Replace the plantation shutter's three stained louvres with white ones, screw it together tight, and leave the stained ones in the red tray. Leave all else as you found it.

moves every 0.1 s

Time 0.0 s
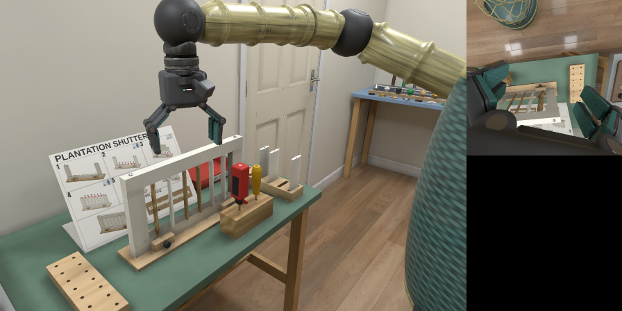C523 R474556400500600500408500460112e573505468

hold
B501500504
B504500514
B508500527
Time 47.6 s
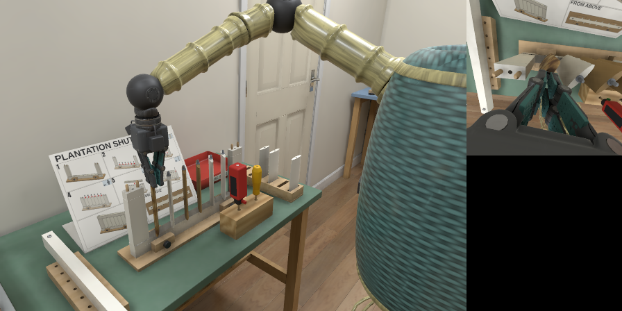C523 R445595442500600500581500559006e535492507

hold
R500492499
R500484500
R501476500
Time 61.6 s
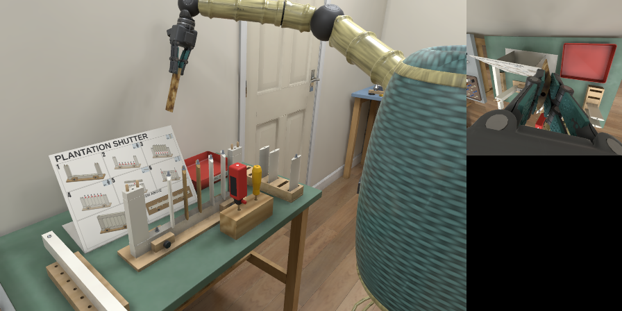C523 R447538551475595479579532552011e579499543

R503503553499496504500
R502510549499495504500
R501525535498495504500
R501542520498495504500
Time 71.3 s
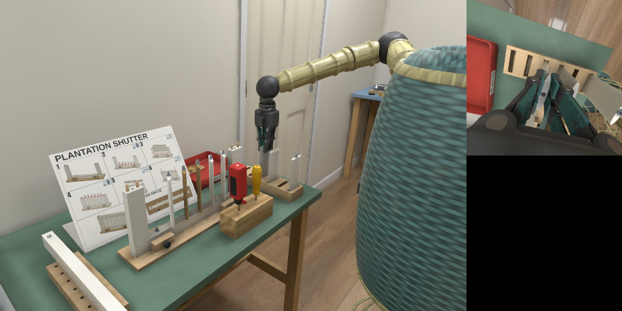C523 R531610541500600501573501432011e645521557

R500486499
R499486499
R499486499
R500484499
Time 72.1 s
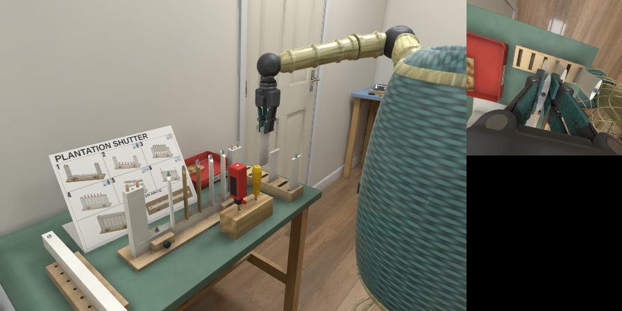C523 R531589541500600501573501432011e648515555

R500446499e504489496
R499445499500497500500
R499445499500494500500
R497445497500492499500
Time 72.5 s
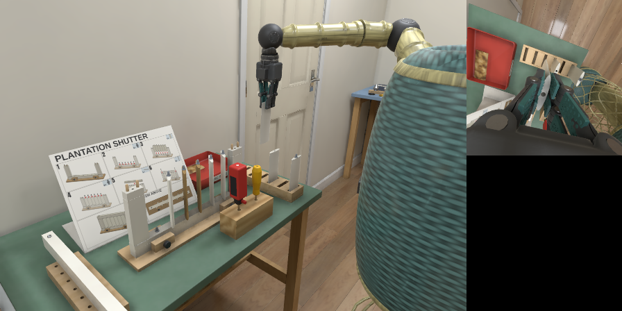C523 R531565541499600501577501436011e650510553

R494447493500490499500
R483458482500489499500
R473471470500488500500e470475494
R465486463500489500500e463477495
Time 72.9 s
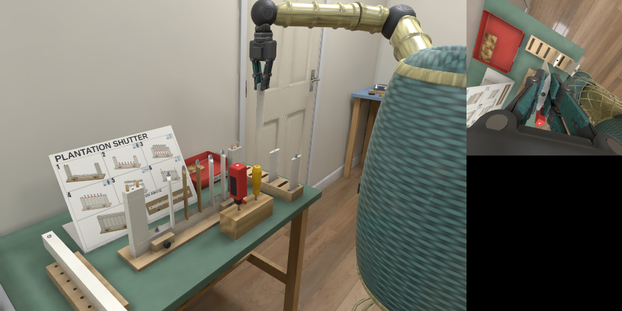C523 R522549532500600501587501450011e642499550

R463495459500490500500e459478494
R463499458499490500500
R463501459499490501500
R462501458499490501500
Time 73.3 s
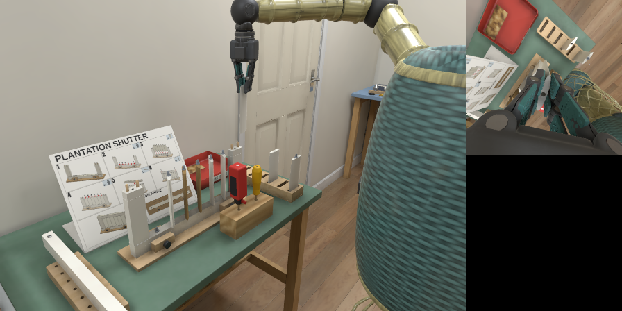C523 R506549515501600501593500464011e623489547

R462500458500490501500e455486489
R462500458500490501500
R463501459499490501500
R462500459499490501500
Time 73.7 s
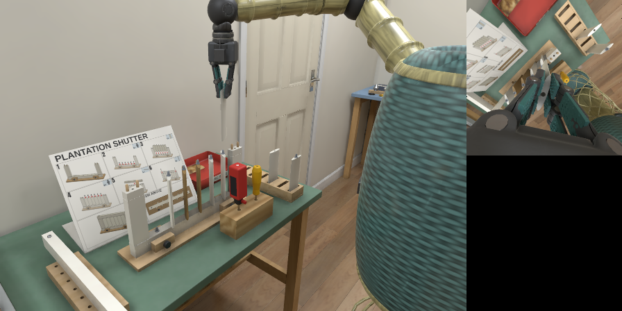C523 R489548497500600501598500479011e602483541

R463500459499491501500e455493483
R462500458500491501500e454495482
R463501459500490501500
R463500459499490501500
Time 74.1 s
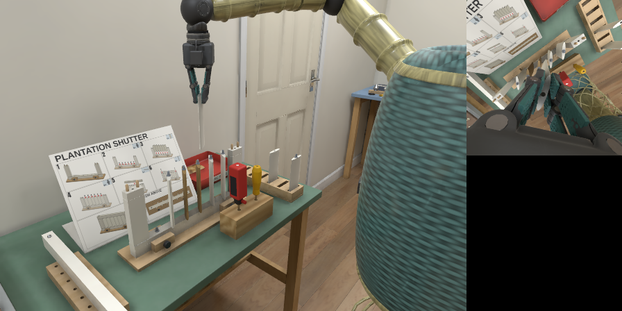C523 R473549479500600501600500493011e582479533

R463500459499490501500
R463500459500490501500
R462501459500491501500e456503474
R463500459500491501500
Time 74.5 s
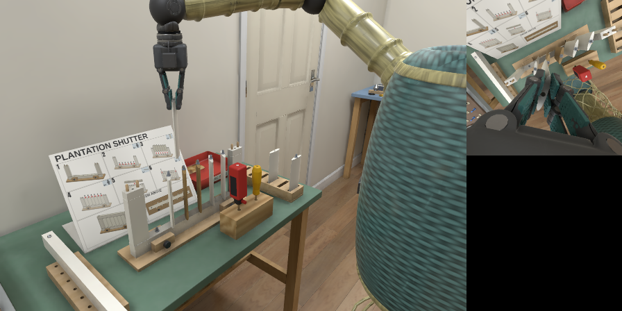C523 R456548461500600501600500508011e562479522

R464502460500490501500
R467508464500491501500
R472517469500493501500
R483533483499496501500
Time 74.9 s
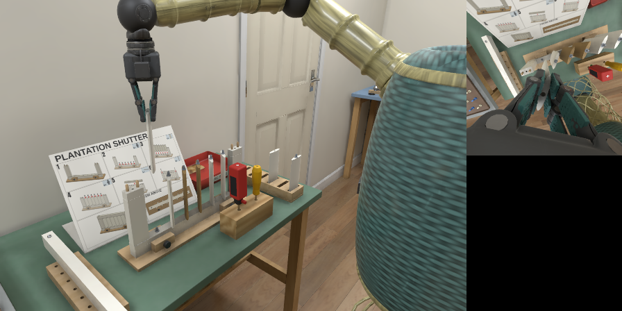C523 R443554446500600501598500520011e545481510

R494548495
R500555501e489524508
R501556501e489525508
R501555501e489523506
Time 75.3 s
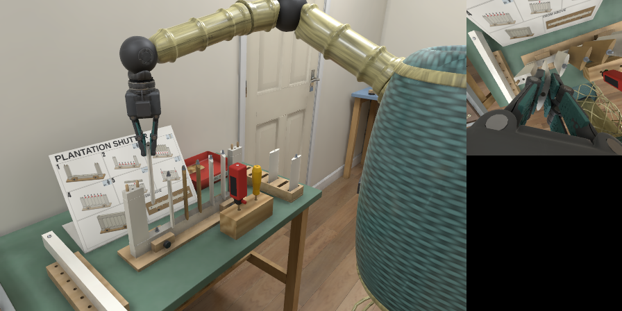C523 R442577446499600500598501521011e539491511

R501551500e490521504
R501540501e491517502
R501528500e494513502
R500513500
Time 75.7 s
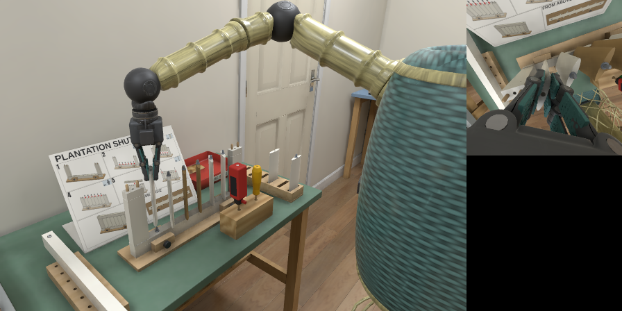C523 R442593446499600500598501521011e536499513

R501504500501500500500
hold
hold
R499506500
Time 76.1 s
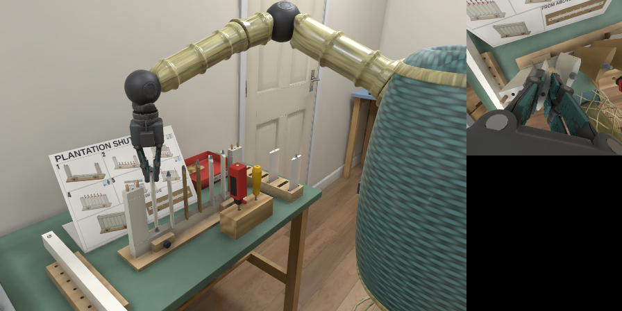C523 R442594446499600501598501520011e535499512

R499512500501500500500
R500512499
R500509499
R500507500
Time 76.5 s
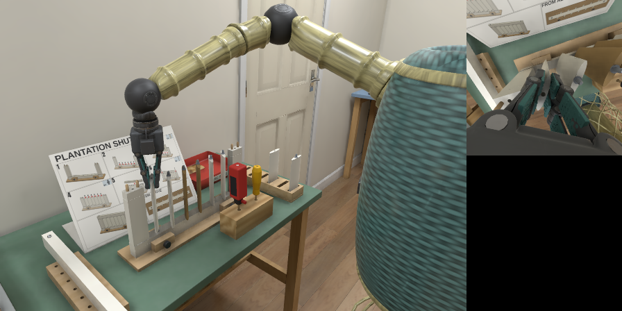C523 R442599446499600501598500521011e534501512

R500507500
R500507500
R500507500
hold
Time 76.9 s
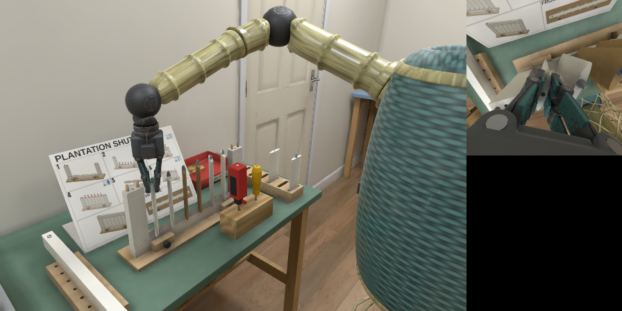C523 R442601446499600501598501520011e533502512

hold
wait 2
R500500500500500500510
R500500500500500500509
hold
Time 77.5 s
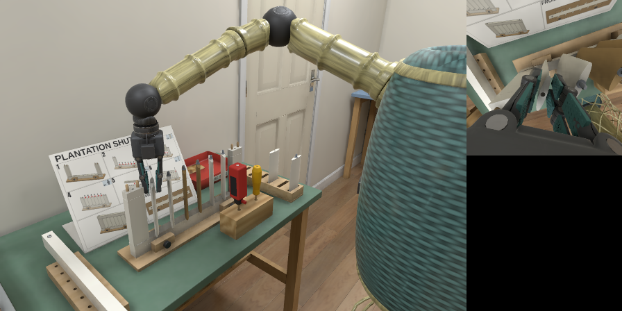C523 R442602446499600501598501521020e533502512

hold
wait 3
R500486499
R501472500
R503463502
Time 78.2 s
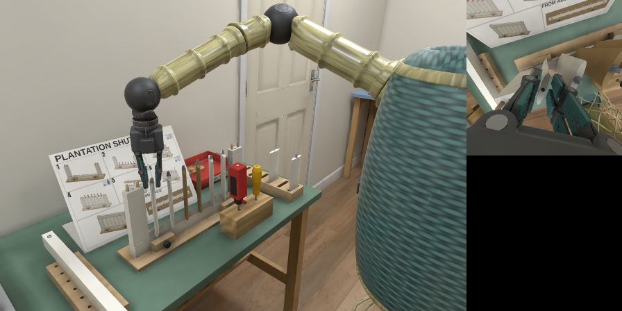C523 R442596446499600501598501520020e535499512

R508463505500501500503
R519476515
R531491524499501499505
R537498529e534499531
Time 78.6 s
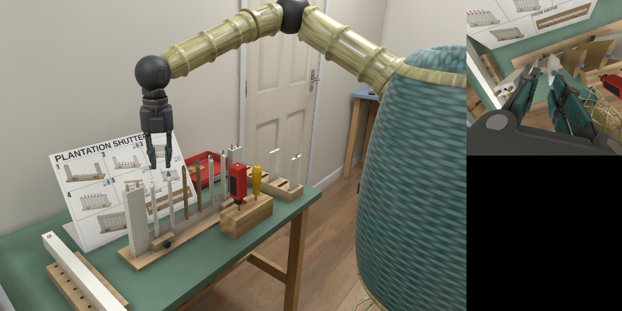C523 R450585452499600501598501519025e545493518

R535501527
R526505519
R515508510500501500500
R505506504
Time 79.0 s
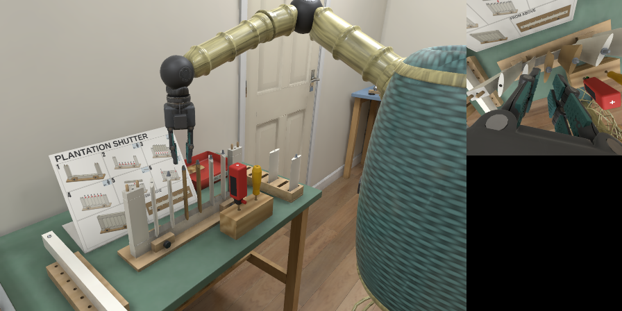C523 R462587461499600500598501518025e555493527

hold
R500500500
hold
hold
hold
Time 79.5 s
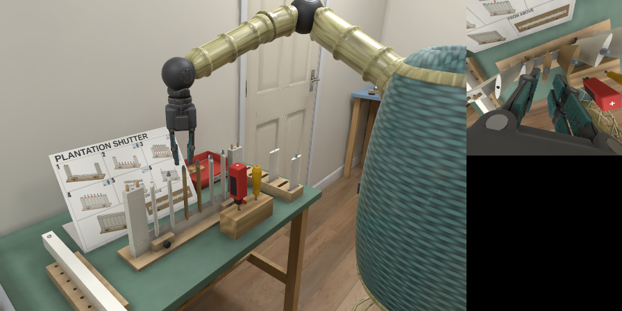C523 R462588461499600500598501518025e556493527

R501510500
R501518499499500499500
R500519499
R499514500
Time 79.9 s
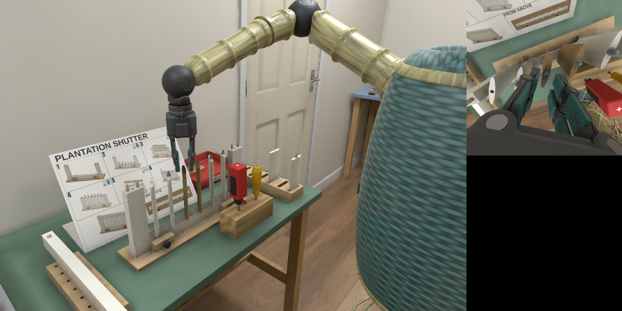C523 R462594461500600499598500518025e554496528

R500507500
hold
hold
R500500500500500500475
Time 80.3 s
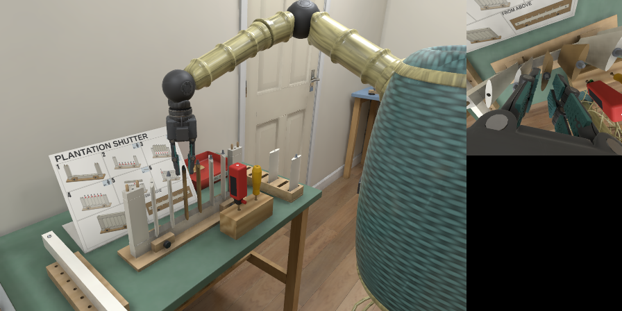C523 R462595461500600499598500518025e554497528

hold
hold
hold
hold
hold
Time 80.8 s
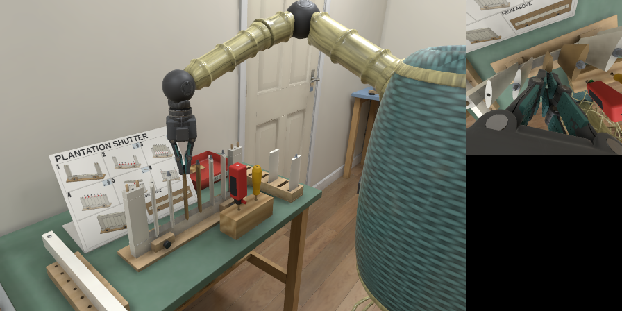C523 R462595461500600499598500518005e554497528

R500493499
R500486499500499500500
R500481499500496500500
R498481497500494500500
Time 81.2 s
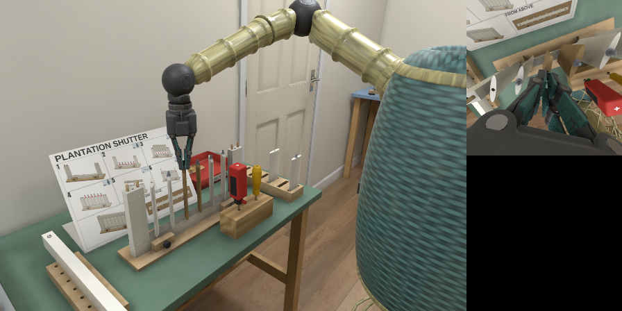C523 R462590461500600499598500521005e555495528

R492486490500491500500
R484493482500488500500
R476498473500486500500
R472500467500484500500e468509478
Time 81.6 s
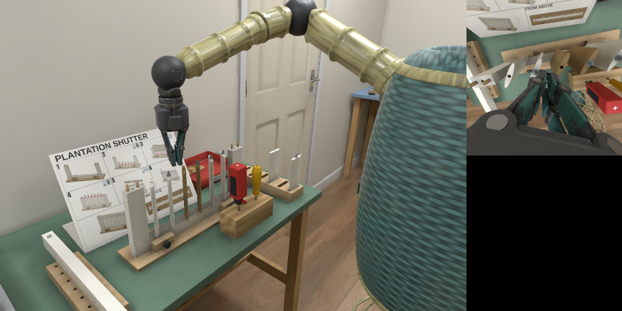C523 R456586454500600499593500537005e548495522

R473500467500484500500e469510477
R476501471500486501500e473509479
R484504480500489501500e482509487
R492507490500492501500
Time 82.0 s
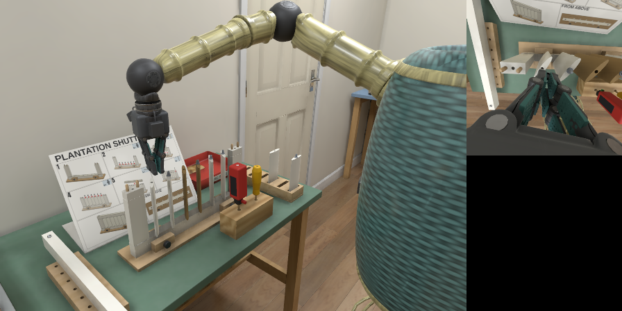C523 R446587442500600500583500556005e537499514

R498506498
R500502500
hold
hold
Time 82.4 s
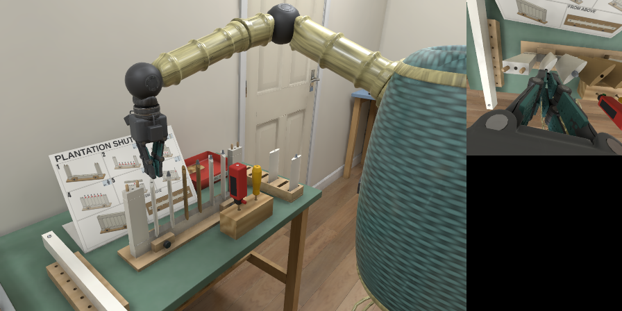C523 R445589441500600500581500559005e536500514

R500505500
R500511500
R499512499
R499509499501500501500
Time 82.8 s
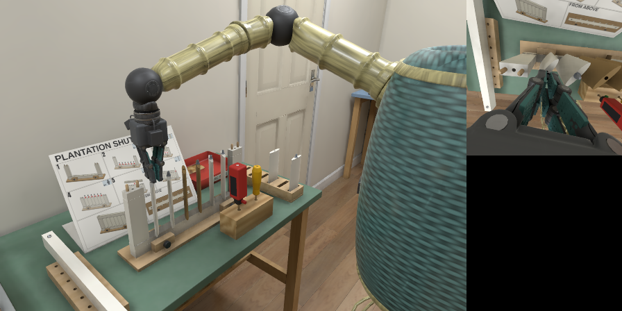C523 R445592441500600500581500559005e535502514

R500507500
R501507500
hold
hold
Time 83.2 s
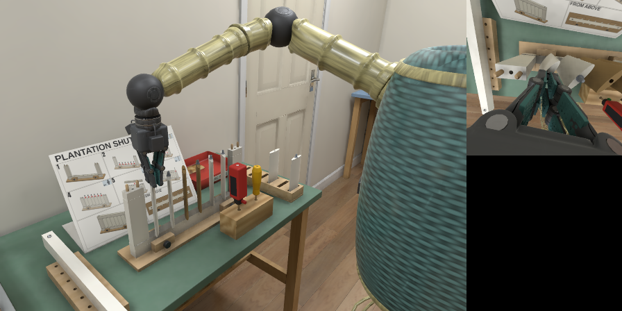C523 R445595441499600501581500559005e534503513

hold
R500499499500500500516
R500498500
hold
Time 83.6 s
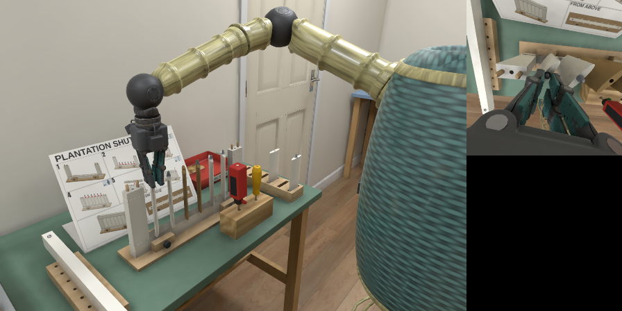C523 R445595441499600500581500559021e534503513

hold
hold
hold
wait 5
R500488500500501500500
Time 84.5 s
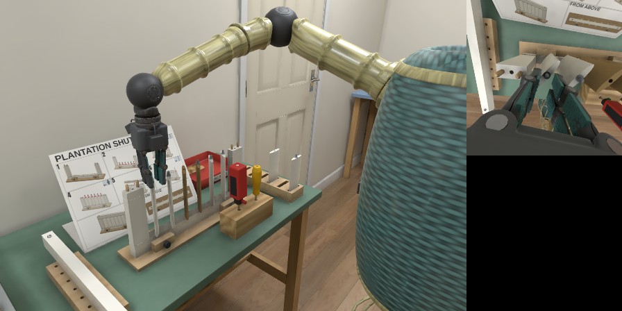C523 R445594441499600500581500558022e534503513

R501478501500502500500
R506480508500505500500
R512491517500509500503
R520497529499514500500
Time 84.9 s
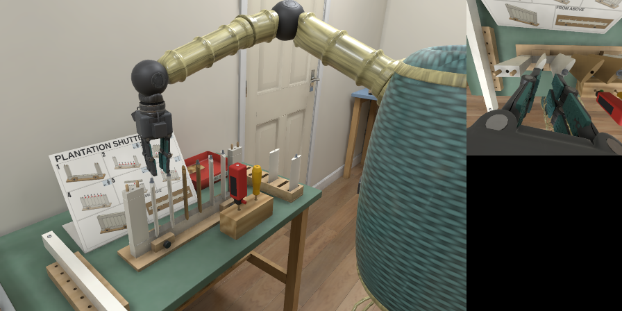C523 R449588447499600500587501549025e539498516

R526499538499517500504
R529499541500517500500
R527500538500516499500e532497524
R517504526500513499500
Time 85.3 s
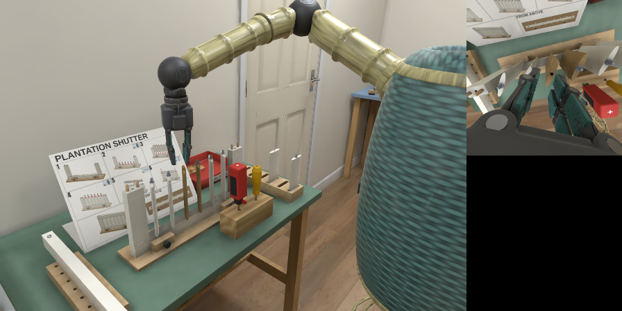C523 R460588463499600500596501526026e554495527

R509508514500509499500
R503506504501504499500
R501502500
hold
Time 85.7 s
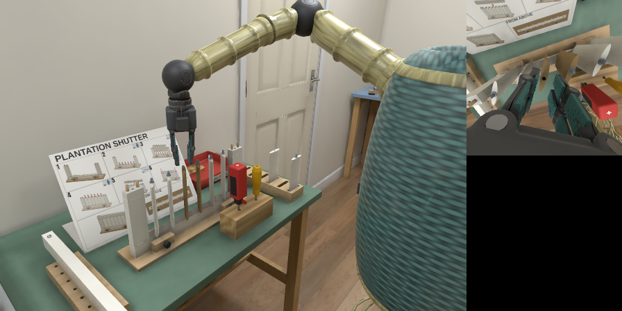C523 R462590465499600500598500521026e557495529

hold
R499510500
R499519499
R499522499
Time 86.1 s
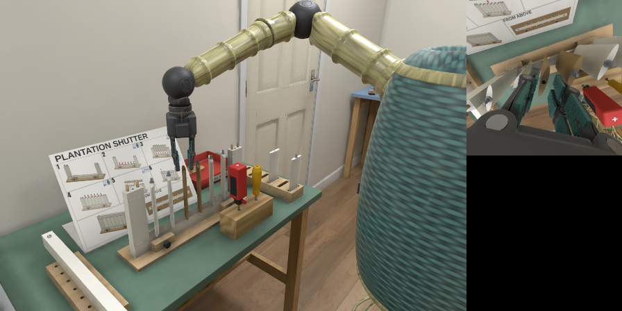C523 R462595465500600500598500521026e555497529

R500520500
R501519500
R500516500
R499509499
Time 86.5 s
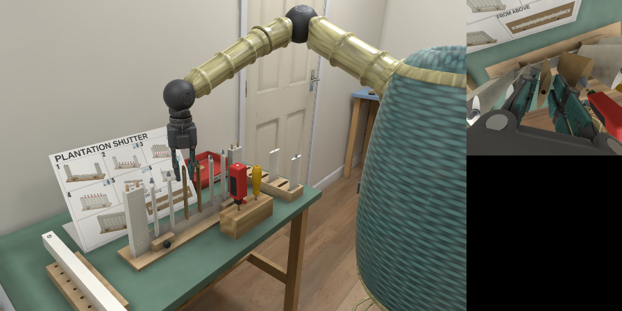C523 R462603466500600500598500521026e553501529

hold
hold
R500499500500500501474
R500500500
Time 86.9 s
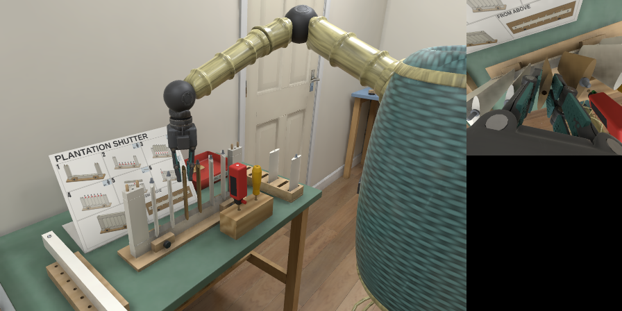C523 R461603465499600500598501521012e553501529

hold
hold
hold
hold
R500493500
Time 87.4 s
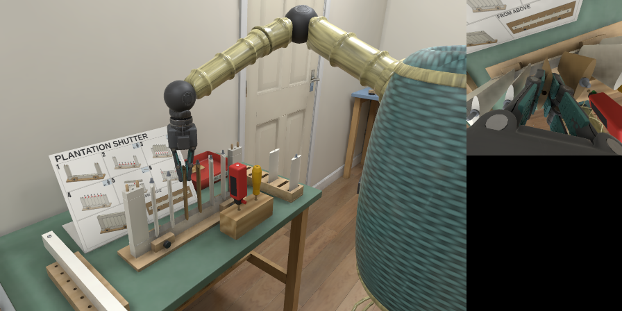C523 R462603465499600500598501521011e553501529

R500486500
R500479499
R500473499
R500462500e510487500
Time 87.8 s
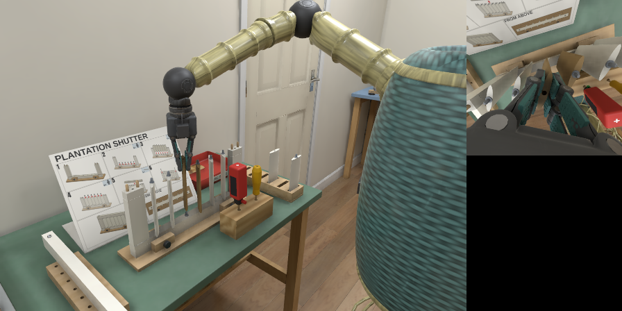C523 R462592465499600500598501521011e555497529

R500451500
R500446500
R500445500
R499446499499498501500
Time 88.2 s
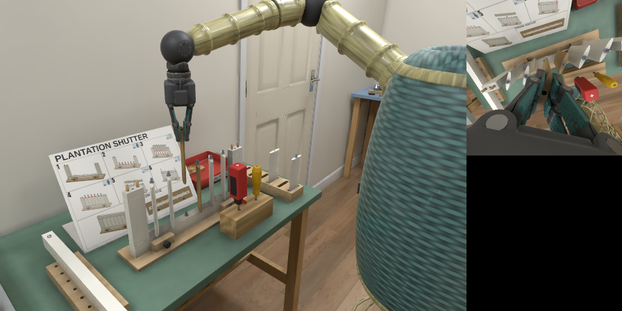C523 R462569465498600500598502521011e561488528

R499446500498496502500e515486500
R500447505498495503500e517489503
R500450512497494504500e519492506
R499463527497494505500e523501514
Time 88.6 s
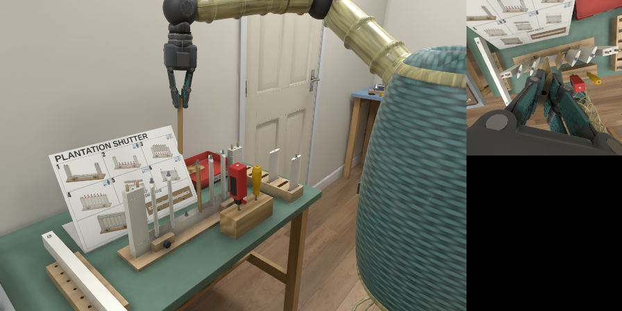C523 R462546469493600496595508529011e569482529

R499478543497494505500
R499492552497494504500
R498499555498495504500
R498501553498495504500
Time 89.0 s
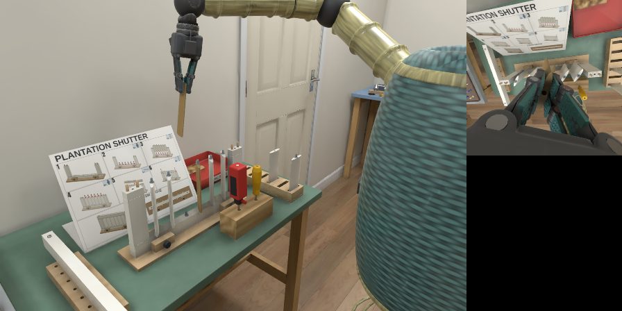C523 R461543492487599491592516537011e580488538

R499500553498495504500
R500501553498495504500
R499502554498495504500
R499501554499495504500e514520514
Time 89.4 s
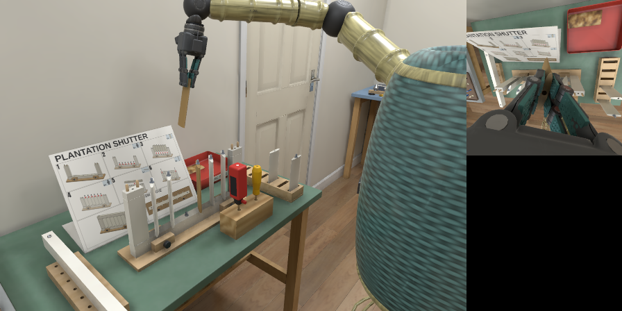C523 R461543516482597486587523543011e588496545

R499501553499495504500
R499501553498495504500
R499501553498495504500
R499502554498495505500
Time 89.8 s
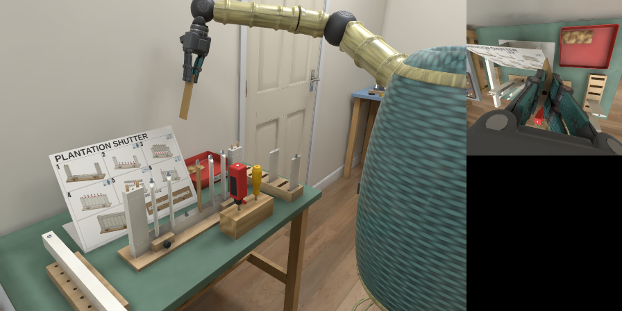C523 R461543540477596481582529549011e592504550

R499505552498495505500
R499517545498494505500
R500531537498494505500
R501544524498494505500
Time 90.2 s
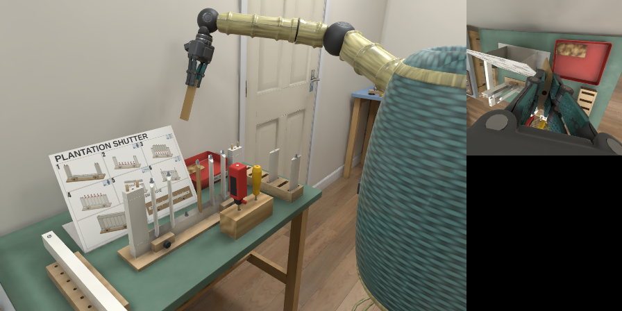C523 R461553558472593475575537555011e594513553

R501550511498494505500
R501553502498495504500
R501553499498495504500
R501554499498495504500
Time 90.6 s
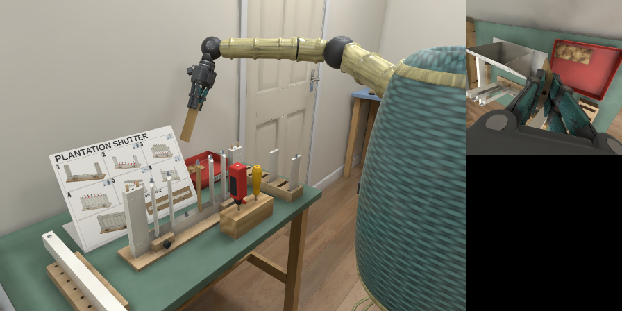C523 R461577560469590470567543560011e597525557

R502554500498495504500e506532507
R502553501498495504500
R501549501498495504500
R501539500498496503500
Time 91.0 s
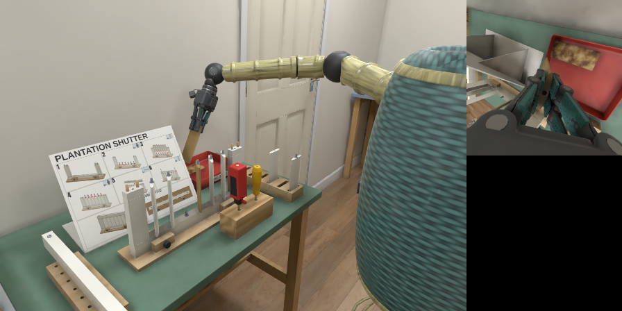C523 R461600561467587464560549564011e598538559

R501526499499498503500
R501512499
hold
hold
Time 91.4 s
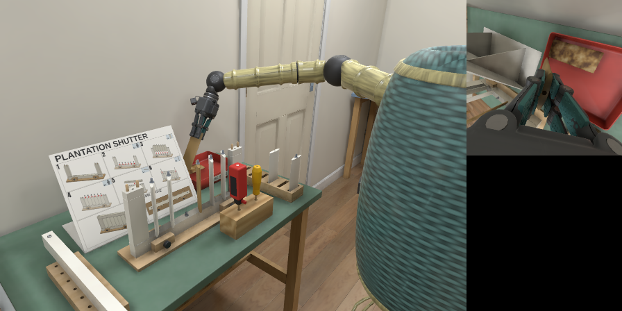C523 R462604561465586464558550564011e599541560

hold
hold
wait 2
R499499499
hold
